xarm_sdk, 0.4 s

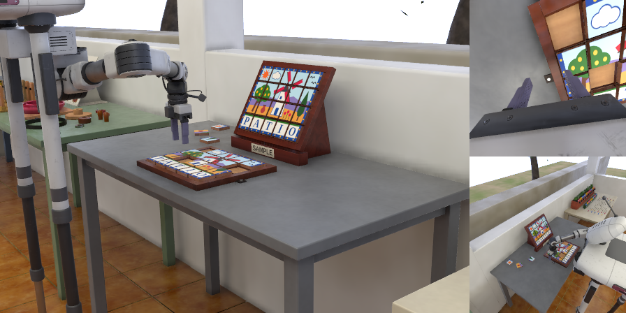R 567 -120 63, 1 -1 -100, -11 -99 1, 65. Base. Camera -465 -1823 512, 58 78 -25, 80 -60 -3
arm.set_servo_cartesian([567.2, -120.1, 63.1, 179.3, -0.4, -6.3])
arm.set_gripper_position(503)
base.move(0.0, 0.0, 0.0)

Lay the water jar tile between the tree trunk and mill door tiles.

arm.set_servo_cartesian([642.0, -46.9, 63.1, 179.7, -0.1, -14.1])
base.move(0.0, -0.1, 0.0)
